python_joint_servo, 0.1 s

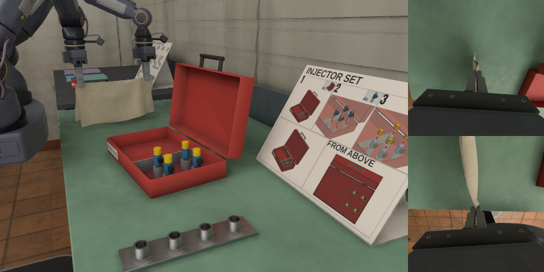R joints -45 50 17 94 -27 58 70, 302 157 176, 0 0 -100, 13 -99 0, 2. L joints 1 42 10 79 -30 65 28, 554 190 176, -1 0 -100, 13 -99 0, 2. Torso joints 567. Base. Camera 235 -1109 382, 38 87 -33, 91 -40 -1
right.servo_j([-0.793, 0.875, 0.291, 1.644, -0.480, 1.018, 1.223])
right.gripper.move(0.002)
left.servo_j([0.017, 0.742, 0.181, 1.371, -0.518, 1.141, 0.490])
left.gripper.move(0.002)
torso.move(0.567)
base.move(0.000, 0.000, 0.000)

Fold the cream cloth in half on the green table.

right.servo_j([-0.772, 0.873, 0.283, 1.685, -0.495, 0.979, 1.203])
right.gripper.move(0.003)
left.servo_j([0.006, 0.764, 0.170, 1.378, -0.521, 1.110, 0.524])
left.gripper.move(0.003)
